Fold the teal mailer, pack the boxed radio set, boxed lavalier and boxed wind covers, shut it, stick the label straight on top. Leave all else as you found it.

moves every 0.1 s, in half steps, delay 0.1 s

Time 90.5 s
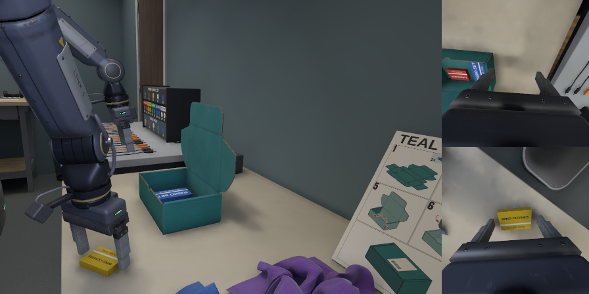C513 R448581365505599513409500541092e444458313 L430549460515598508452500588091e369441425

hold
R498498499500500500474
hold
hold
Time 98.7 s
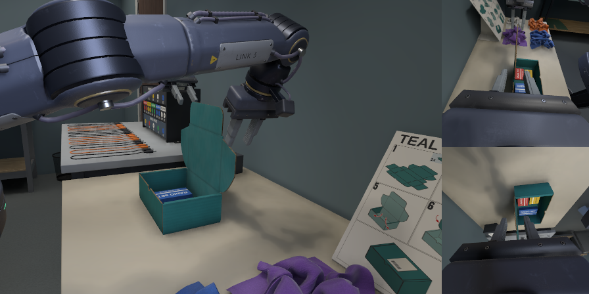C513 R511528398476586544412499452036e465490323 L477512461540553425412499452036e394472453

hold
L508512479500500500490
L520526458e517502476
L526534446e521504471
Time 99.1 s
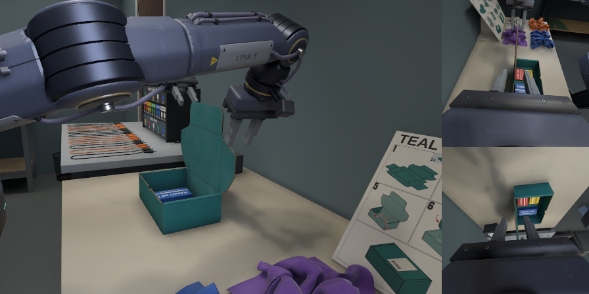C513 R510528398476587544412499452036e465491323 L478514459540553425412499452036e395471452

L524532451e520504475
L513520471
L502508488501500498474
hold
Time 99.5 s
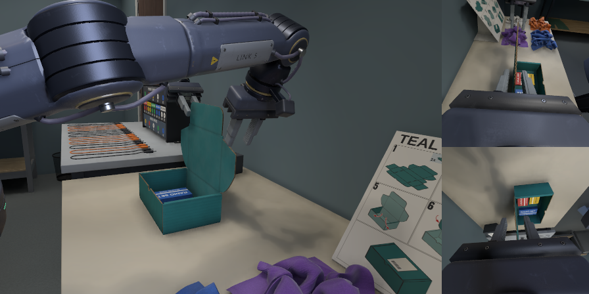C513 R511528398476586544412499452036e465491323 L482519451540553425412499452019e398471447

L497496501
hold
L496498501501500496500
L491500497513500477500
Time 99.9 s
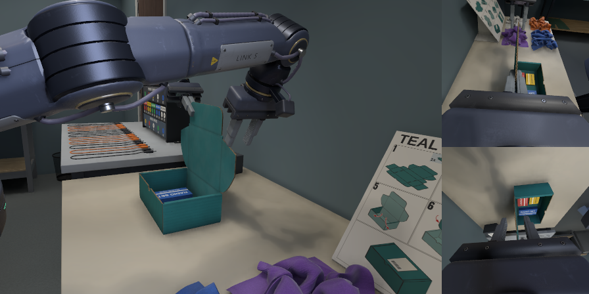C513 R511528398475586544412499452036e465491323 L482519451540553425412500453002e398471447

L484502492524500458500
L480506491531500445500
L482510491531500443500
L484512492532500441500e457462495
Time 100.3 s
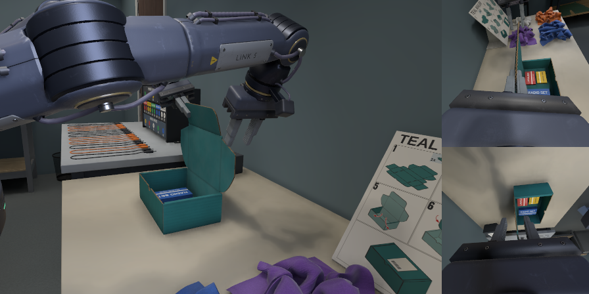C513 R510528397475586544412499452036e465491323 L479520449556550434417533455002e391461444

L486514493532500441500e465474502
L488516493531500443500e470486512
L487518495531500443500e479498522
L489518496529500444500e490508526
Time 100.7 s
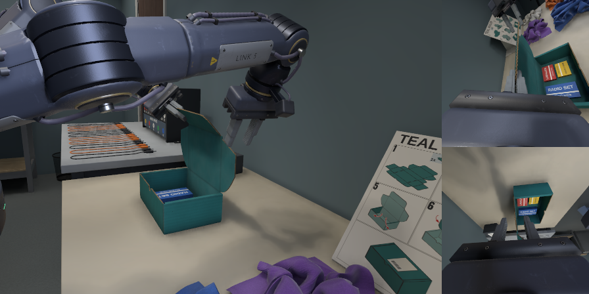C513 R510528398475586544412499452036e465491323 L477522448574537444439572467002e381454444

L491520497531502443500e502518530
L492520497531502445500e514530531
L494522498531502443500
L496522499531502445500
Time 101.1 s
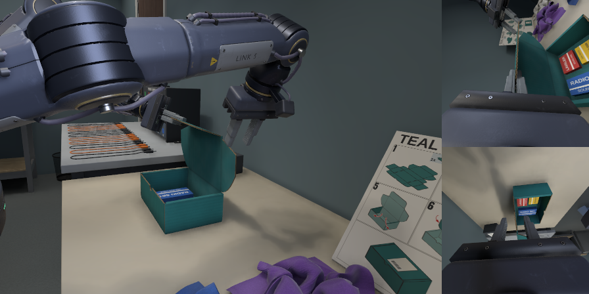C513 R510528398475586544412499452036e465491323 L475525447585515450475596487002e380456450

L498522499531502445500
L500522500530502447500
L502522501531502445500
L503522503531500445500e548576526
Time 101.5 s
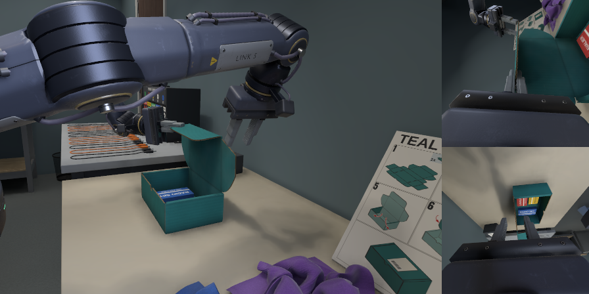C513 R510528398476587544412499452036e465491323 L474529447586491450516598509002e386466456

L505518504526500452500
L501508503511500483500
L497498501492500516500
L494490498481500536500
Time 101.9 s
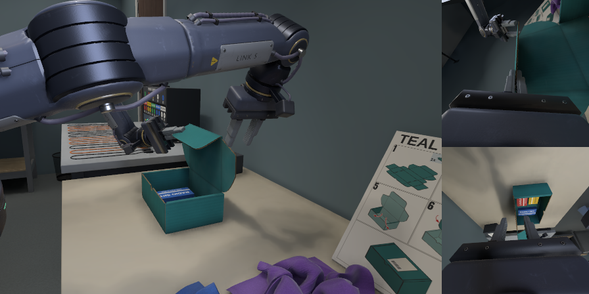C513 R511528398476587544412499452036e465491323 L475532447582477448538590520002e393477460

L494488498477500540500
L496486501477500540500
L497486501477500540500
L499484502476500542500
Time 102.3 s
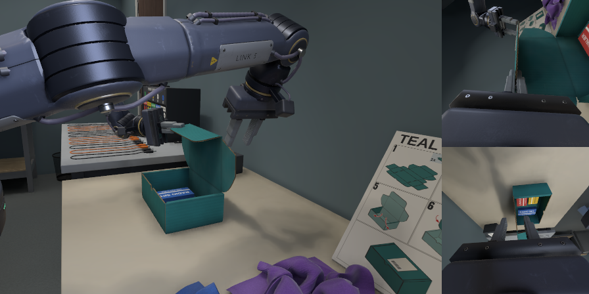C513 R510528398475586544412499452036e465491323 L475529447587494450510599505002e387467457

L497484501477500540500
L500484500477500540500e482466472
L502484501477500540500
L502484501477500540500
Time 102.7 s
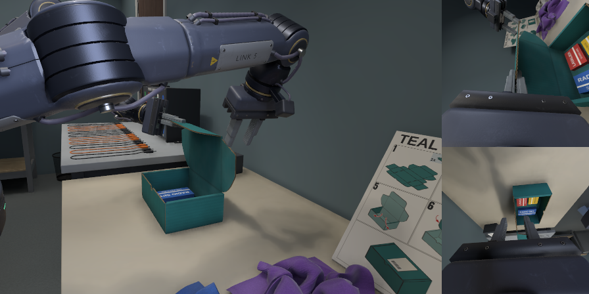C513 R510528398475586544412499452036e465491323 L475526447586513450479597489002e381458452

L501484503478500537534
L499490502487500523500
hold
L498496499
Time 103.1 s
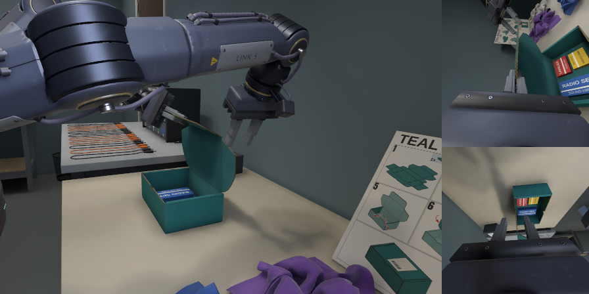C513 R511528398475586544412499452036e465491323 L475524447581526448458588478009e379454448

hold
hold
L493498502498500499464
L471490515
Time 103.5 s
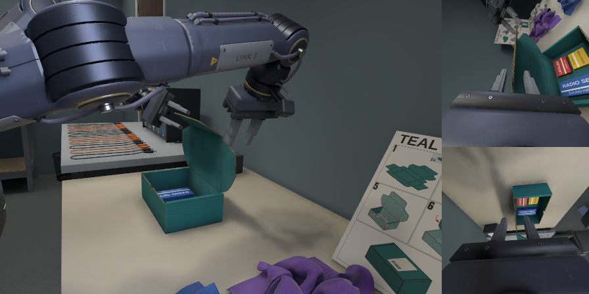C513 R511528398476586544412499452036e465491323 L475524447581525448458588478036e379454448

L449484530500500500500
L441480538506506496500
L449484535514514492510
L471494528529530485515
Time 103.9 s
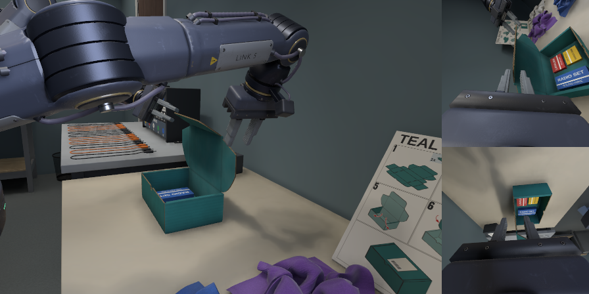C513 R510528398476586544412499452036e465491323 L466521453580525446459589481014e374452450

L491500520542544477500
L501506515551552472500e543538518
L503506514553554470500e544540514
L503508514553552470500e542540513
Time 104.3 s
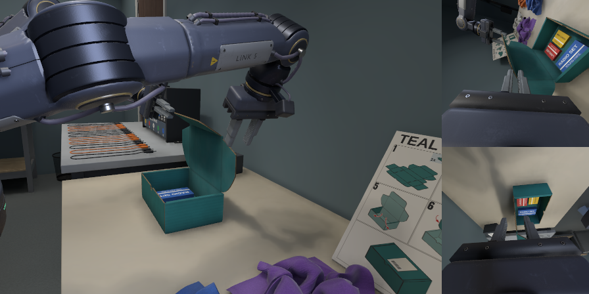C513 R511528398476587544412499452036e465491323 L464521458566531432475595520018e377457454

L502508518554554469500e539540514
L502510518551554470500e538538512
L503510520551554470500e535538509
L505510521553552471500e535536504
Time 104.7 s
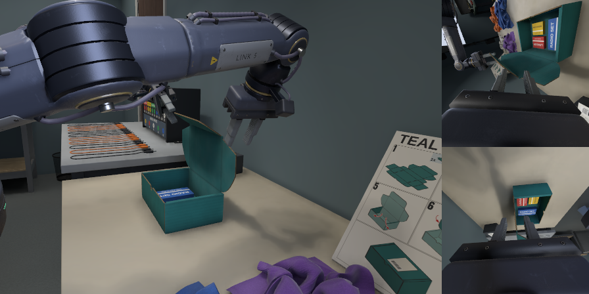C513 R510528398476587544412499452036e465491323 L465523462546547424511582557036e385464456

L504510523553552471500e532532499
L504510523551552470500
L504510525553554471500
L506510525553554471500
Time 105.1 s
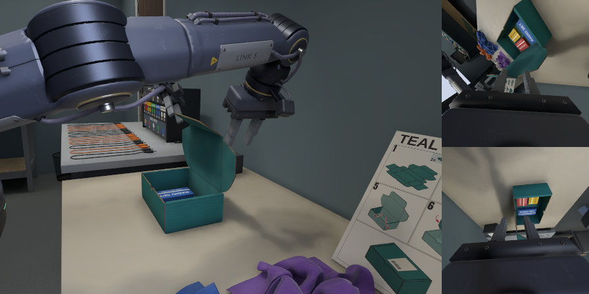C513 R511528398476587544412499452036e465491323 L467526467530566431551550570036e391470456

L508508524553554471500
L509510527553554471500
L507508526549548471500
L505504517533532480500
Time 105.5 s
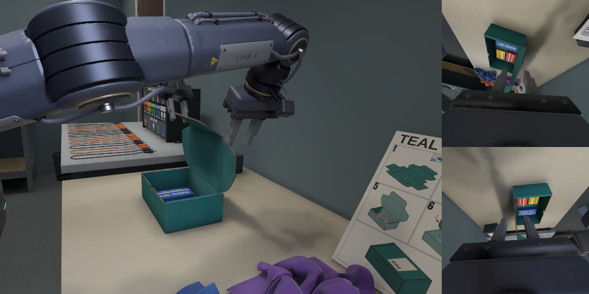C513 R511528398476587544412499452036e465491323 L469528473523584450583510555036e394471453

L500500506
hold
hold
R490520509501500496490 L504520489501500498490
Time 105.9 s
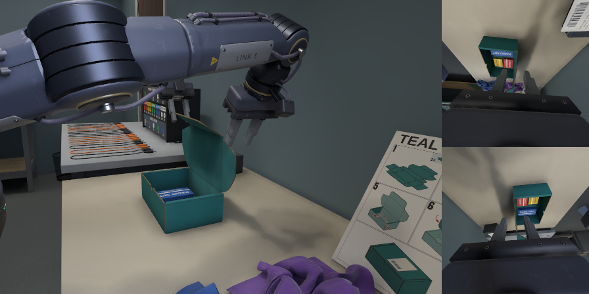C513 R511528398476587544412499452036e465491323 L469528474523587456588500547036e394470451

R484540520502502494500 L512540479501502496500
R483552524502502494500 L516552474502502494500
R483548524504502495469e509524488 L515548476502502494500
R489530513 L508528484501500496474
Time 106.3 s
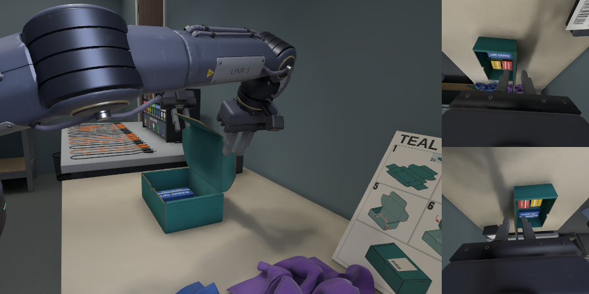C513 R508537402479587545412503453020e465492320 L472537470525586457589497546026e395470450

hold
L498498499
R496500499500504500500 L497498501501496498500
R489500496501522498500 L491498495501478496500e486470480
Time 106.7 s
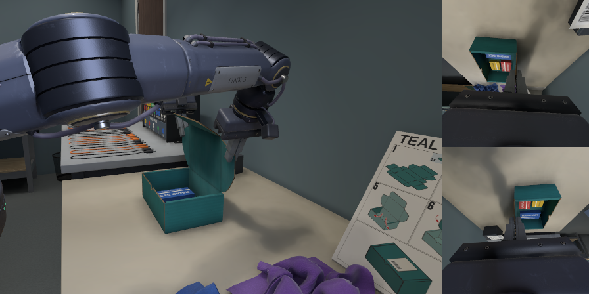C513 R507539403480586546411504454002e466495318 L473539469526586457588496546002e396470449

R479502492503544497500 L483498489501458496500e468442465
R472502490503554497500 L476500483500446494500e457434459
R471502492503556497500 L477500481500442494500
R472502496505554498500 L482500480498444495500
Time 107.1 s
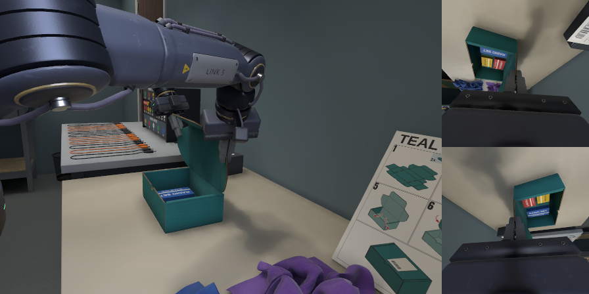C513 R504539401497585553402507483002e463489307 L470540467541585467570493571002e389460444

R473502499505556498500 L483500481498444495500
R472504500504556499500 L484502479498444493500
R473504503504556499500 L485502477498444493500
R473504505504556499500e459426532 L487502476496446494500
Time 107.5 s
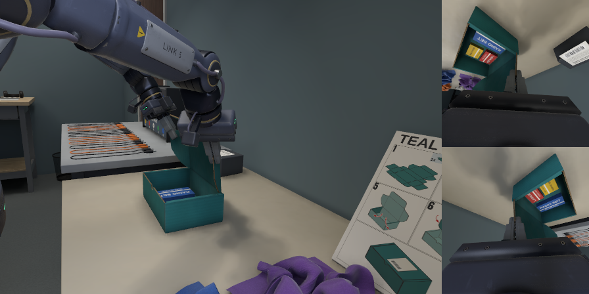C513 R498540401520582554403508523002e454475301 L467540463555582486536492593002e380450436

R475504506506556500500 L491502478496446494500
R476506508506554500500 L494502476496446492500e499486438
R478506509506554500500 L496502477496446492500
R477506511508556501500 L498502476495446492500
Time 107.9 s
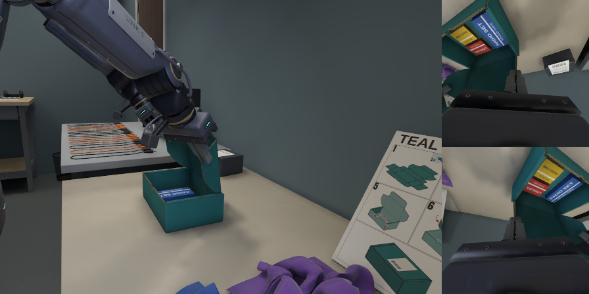C513 R494541403541579546420507560002e445460309 L465541458561579507496494600002e377445425

R479506511510556502500 L502502477495446492500
R482504515510556502500 L502504477495446492500
R484504513510552502500 L503504480495450492500
R485508507510534495500 L497506484498468487500
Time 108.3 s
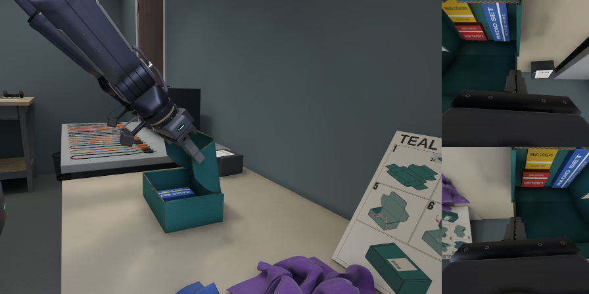C513 R490541406557575533449501586002e439453323 L465542453559576528458499591002e381446405

R484512496511514487500 L489516490506486483500
R484516492509504482500 L481520495509498482500
R482518491509502480500 L478520496511500481500
R482520491512502479500 L478520496512500479500
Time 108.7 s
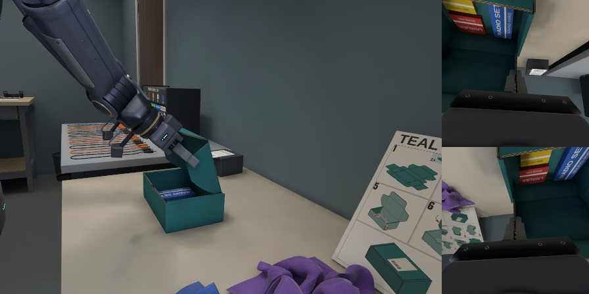C513 R487544405568566532458499591002e438453328 L463544451565566537449501586002e378444413

R483524488514502473500 L479524492514500473500
R481530487518502468500 L480530491518498468500
R481534487519502464500 L480534491519498464500
R483536489519502464500 L482536491520500463500
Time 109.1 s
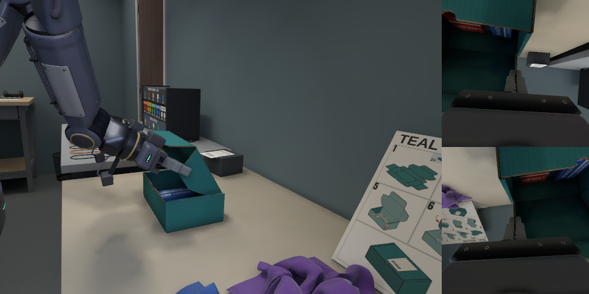C513 R483549403580545539457498590002e444459332 L459549449578545544450503587002e382449428

R484534490519502466500 L484534492519500464500
R486532493517502470500e522570587 L488530493515498469500
R491520495512500479500e495534579 L491520497510498478500
Re489510543 L494510500505500491500
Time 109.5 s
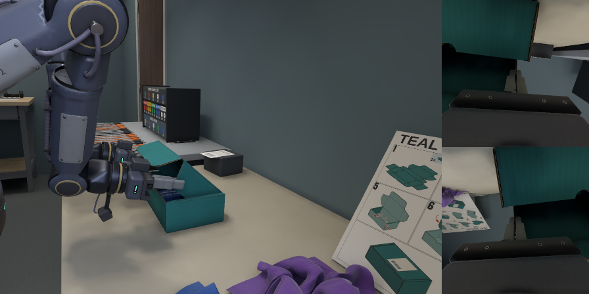C513 R480556402588519543457496590002e453474346 L457556447586520548451504587002e401465427

R498500499
L498498499
R498500499502500501520
R498500499500500500500
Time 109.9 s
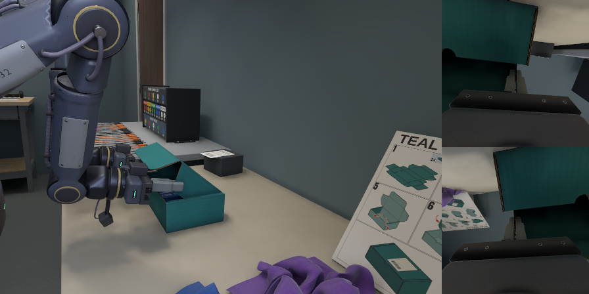C513 R480556402588517544456496590002e452476352 L456556447586517548451504587002e404468426

R498500499496498499500
R484496492e492494505
R463490480496498499518e488492509
R461486462487500502500
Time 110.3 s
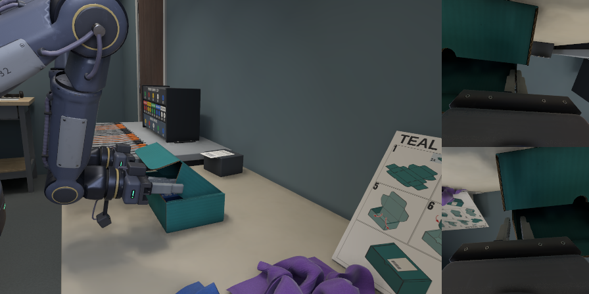C513 R478556401588518544455498589029e451475352 L456556447586518548451504587002e404468426

R479482448473500505500
R506476432450500507500
R529474421432500511540
R537468435424494517540
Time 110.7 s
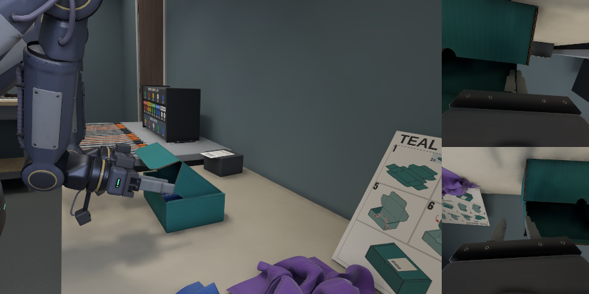C513 R476552389587532538455520587047e446464346 L457556447586518548451504587002e404468427

R529462466426484522540e392402418
R517460494438476524539e394424451
R507466511454476521500e417450482
R505472515463480519500e441472500
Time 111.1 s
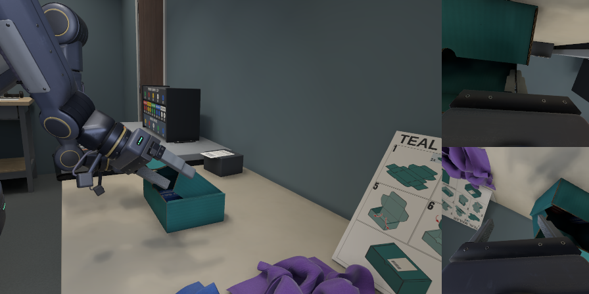C513 R481545382576559526441549564104e425444329 L456556447586518548451504587002e404468426

R505472515464482517500e453480506
R504474512467482516500e468488507
R504474512467482514500
R504476512469482514500
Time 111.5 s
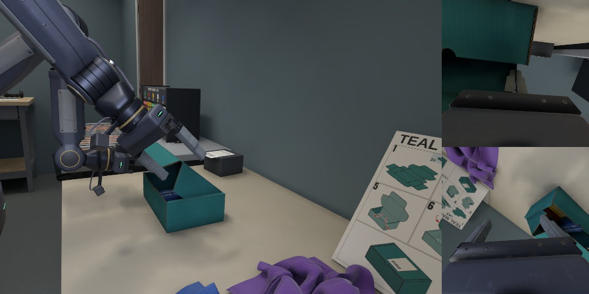C513 R483539386565573519427554542107e415439330 L456556447586518548451504587002e404468426

R503476510469482516500
R501474515465480519500
R495470530457474525500
R485474552458466534500
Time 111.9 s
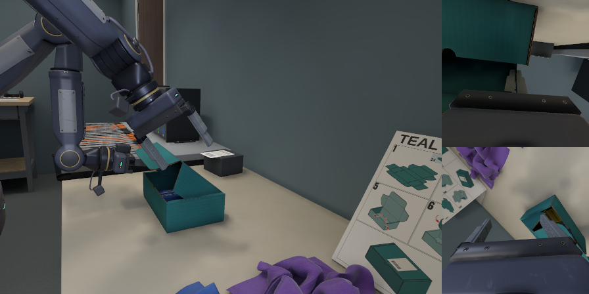C513 R484534389554584508416552519107e417440329 L456556447586518548451504587002e404468426

R472486571467466539500
R461498584476466542500
R454506592485470541500
R451510599489472543500
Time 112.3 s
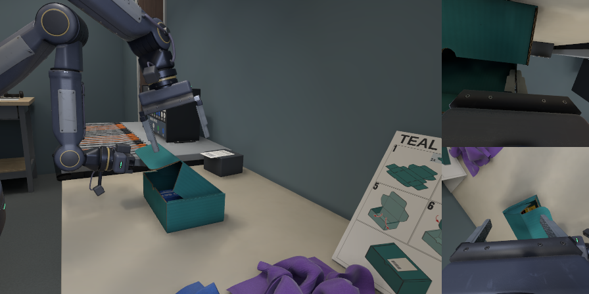C513 R479531404527596498404526488107e426446339 L456556447586518548451504587002e404468426

R451510599491472543500
R449510599491472543500
R452508597491474542500
R453510587493476538500
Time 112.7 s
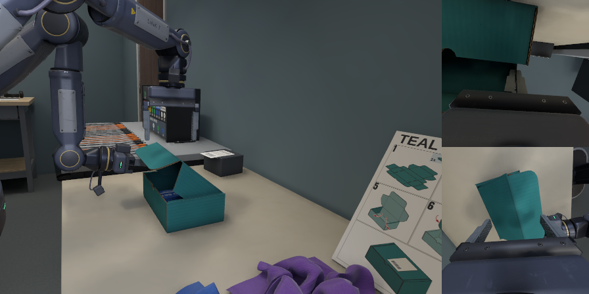C513 R469534425496600493406494468107e436460357 L456556447586518548451504587002e404468426

R459518572495480532500
R464532553495484526500
R471550521
R481556499
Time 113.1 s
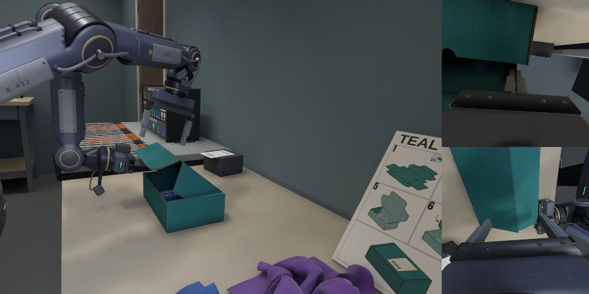C513 R461539439476596487414472456107e438480376 L456556447586518548451504587002e404468426

R488540491
R493520495502500501500 L500500500500500500520
L499500504504504501500
L491498501504506501500
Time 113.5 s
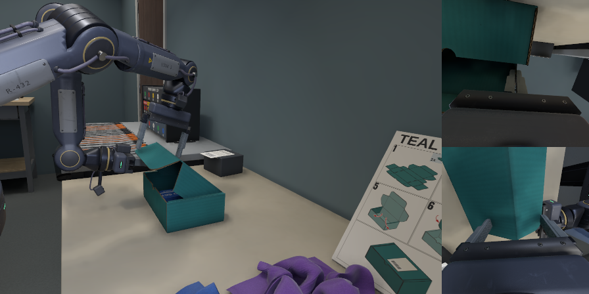C513 R458546438475596487415472456107e439480376 L456556447586517547451503587002e404468426

L474494490
R499500497 L458490480499502502500
L456492482501508504500
L465500498499520508478
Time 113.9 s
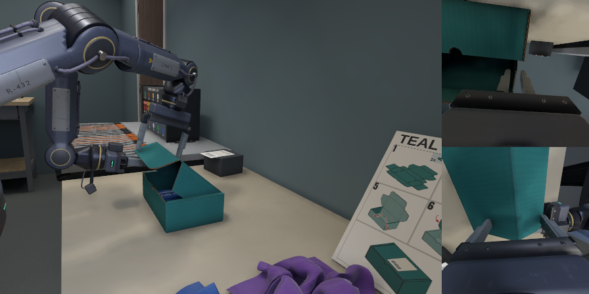C513 R459547438475596488415473456107e439480375 L451555445588518545454501589022e403467426

L477510517495532515500
L489514526493536519500
L503516520496528516500
L514518509499516508500
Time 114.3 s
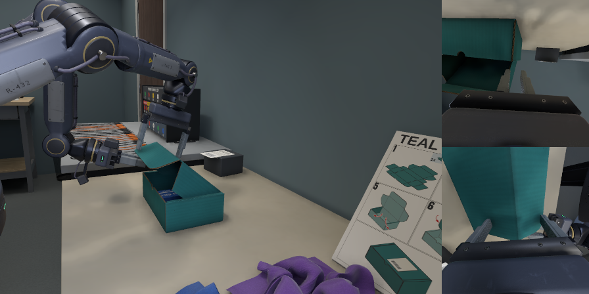C513 R459547438476596488415473456107e439480375 L447558449593529525474500597018e397463434

L516516502
L510516497
L501516496500500500500
L499514497
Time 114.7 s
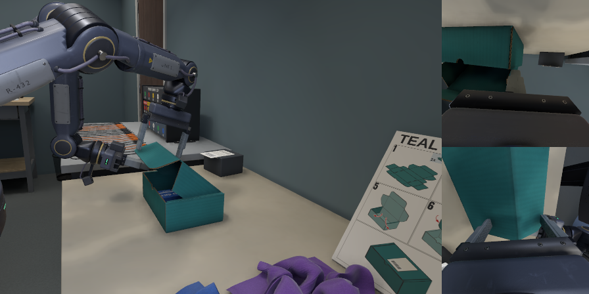C513 R459547438476596488415473456107e439480375 L450561450593531520479500598000e398465437

hold
hold
R502508501507500488492
R505516504511500476482
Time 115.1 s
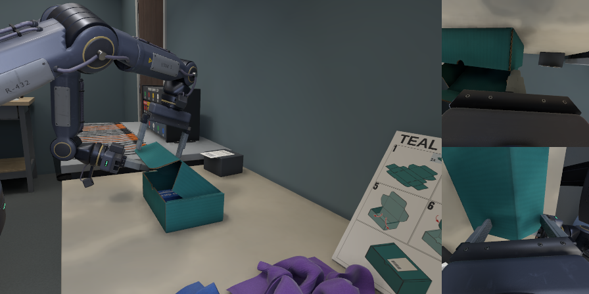C513 R459547438476596488414474456107e439480375 L450562450593529520479500598000e399466438

R505516504513500475500
R507512505512500479472
R509508503511498481500
R508506503508498484474
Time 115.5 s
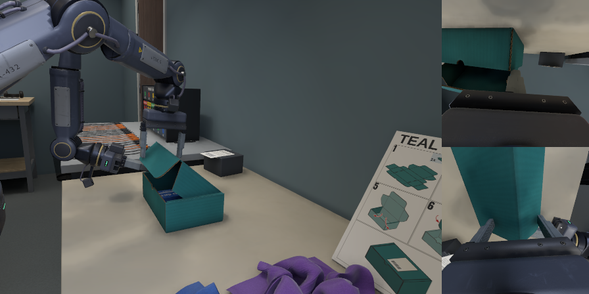C513 R460550439493600497411492454087e437472371 L450562450593529520479500598000e399466438

R508506503507500486500
R508504503506500489488
R511502506505500491500
R509502505503500492500
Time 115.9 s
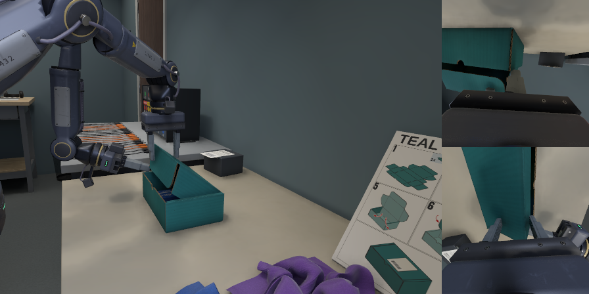C513 R462551440503600502411503454059e436469369 L450562450593529520479500598000e399466438

R508506503505500491497
R502510501506500489500
R499512497507500486500
R495516496508500484504
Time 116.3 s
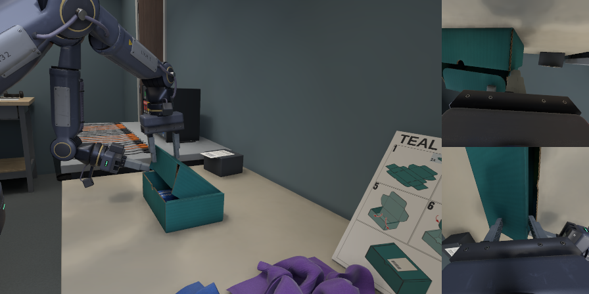C513 R463552441509599505412510454056e434467368 L450562450593529520479500598000e399466438

R495516496509500482500
R495516496508500484506
R493516495507500486500
R493516495506500489504
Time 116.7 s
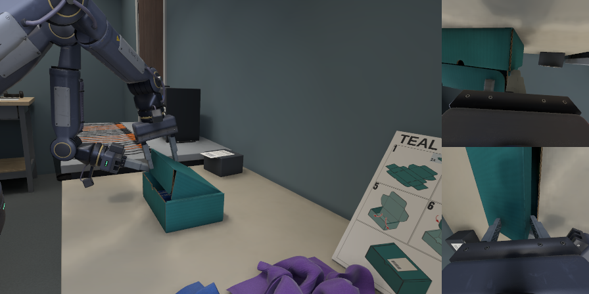C513 R462555440521597511414523455063e431463367 L450562450593529520479500598000e399466438

R491516495505500491500
R490514492501500498522
R481512489490500516500
R476506485485500531500
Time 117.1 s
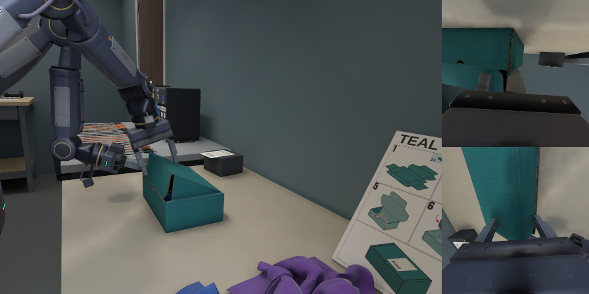C513 R460558439524596512415527455089e428461367 L450562450593529520479500598000e399466438

R479502488489500526500
R484504492493500512500
hold
hold
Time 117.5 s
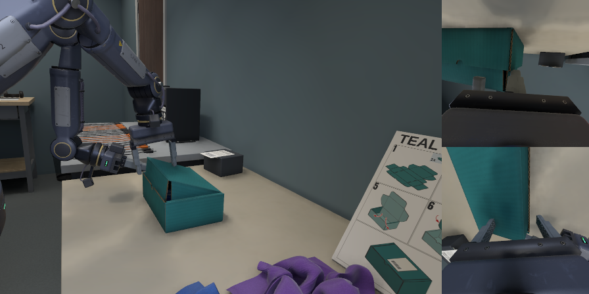C513 R458558438512599506412514455091e432464367 L450562450593529520479500598000e399466438

hold
R494510498495500507500
R494520498495500509500
R494524498494500511500
R495524496496500511500
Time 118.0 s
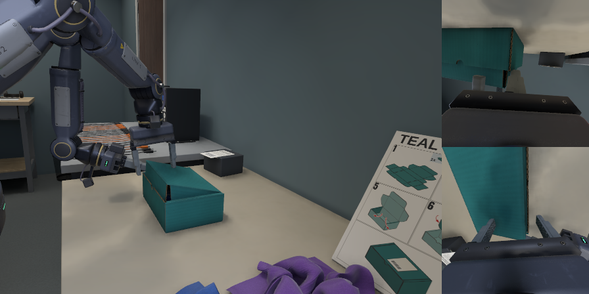C513 R457560438509599505411511455089e433465368 L450562450593529520479500598000e399466438

R497522497497500508500
R499518497
R498512499
L496506499
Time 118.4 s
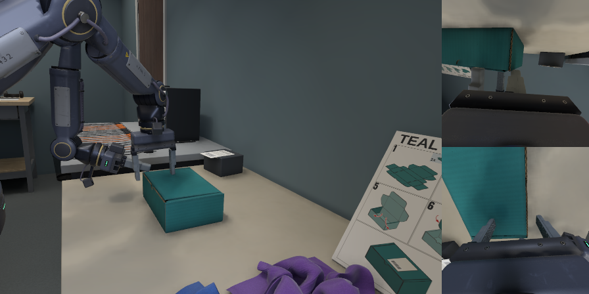C513 R456564437505600503411506455089e435468369 L450562450593529520479500598000e399466438

R501482498 L492494504
R508458495499500502460 L485482512499500504520
R533440484499500502460 L475468521494496498500
R559436473499500502460 L473460526484490492500
